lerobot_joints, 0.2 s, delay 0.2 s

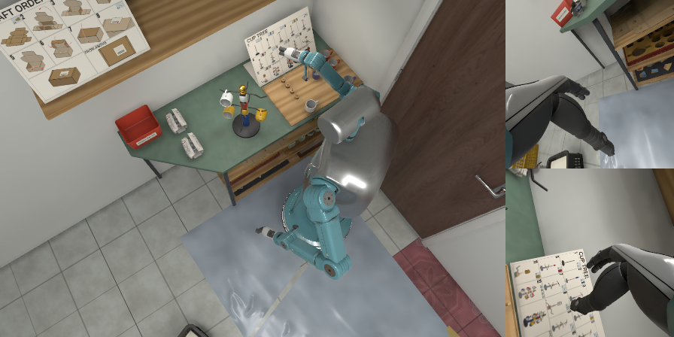R joints 13 31 13 129 10 -82 -8, 478 -439 1101, 32 -47 -82, 94 7 33, 69, tips 15 5 124, 23 89 125, 7 89 126. L joints -46 33 1 108 6 -21 27, 189 360 734, 0 0 -100, -100 0 0, 96, tips 15 12 123, 21 -106 124, 4 -106 125. Torso joints 390. Base. Camera 57 673 2586, 19 -31 -93, -89 -46 -3
{"right_j1.pos": 13.3, "right_j2.pos": 31.0, "right_j3.pos": 12.6, "right_j4.pos": 128.6, "right_j5.pos": 10.1, "right_j6.pos": -81.8, "right_j7.pos": -7.6, "right_grip.pos": 72, "right_thumb_x.pos": 15.1, "right_thumb_y.pos": 4.6, "right_thumb_z.pos": 124.3, "right_index_x.pos": 23.4, "right_index_y.pos": 88.8, "right_index_z.pos": 125.2, "right_middle_x.pos": 6.8, "right_middle_y.pos": 88.8, "right_middle_z.pos": 125.7, "left_j1.pos": -46.1, "left_j2.pos": 32.9, "left_j3.pos": 0.7, "left_j4.pos": 108.3, "left_j5.pos": 6.5, "left_j6.pos": -21.0, "left_j7.pos": 26.8, "left_grip.pos": 100, "left_thumb_x.pos": 15.2, "left_thumb_y.pos": 12.0, "left_thumb_z.pos": 123.1, "left_index_x.pos": 21.2, "left_index_y.pos": -105.7, "left_index_z.pos": 124.2, "left_middle_x.pos": 4.1, "left_middle_y.pos": -106.2, "left_middle_z.pos": 125.3, "t1.pos": 389.7, "forward.pos": 0.0, "left.pos": 0.0, "turn_left.pos": 0.0}

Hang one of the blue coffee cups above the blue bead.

{"right_j1.pos": 2.8, "right_j2.pos": 35.9, "right_j3.pos": 29.5, "right_j4.pos": 114.9, "right_j5.pos": 38.4, "right_j6.pos": -76.4, "right_j7.pos": -19.1, "right_grip.pos": 73, "right_thumb_x.pos": 15.3, "right_thumb_y.pos": 4.3, "right_thumb_z.pos": 124.3, "right_index_x.pos": 23.4, "right_index_y.pos": 89.0, "right_index_z.pos": 125.2, "right_middle_x.pos": 6.7, "right_middle_y.pos": 89.0, "right_middle_z.pos": 125.7, "left_j1.pos": -46.1, "left_j2.pos": 32.9, "left_j3.pos": 0.7, "left_j4.pos": 108.3, "left_j5.pos": 6.4, "left_j6.pos": -21.1, "left_j7.pos": 26.8, "left_grip.pos": 100, "left_thumb_x.pos": 15.2, "left_thumb_y.pos": 11.9, "left_thumb_z.pos": 123.1, "left_index_x.pos": 21.2, "left_index_y.pos": -105.6, "left_index_z.pos": 124.3, "left_middle_x.pos": 4.1, "left_middle_y.pos": -106.1, "left_middle_z.pos": 125.3, "t1.pos": 389.7, "forward.pos": 0.0, "left.pos": 0.0, "turn_left.pos": 0.0}
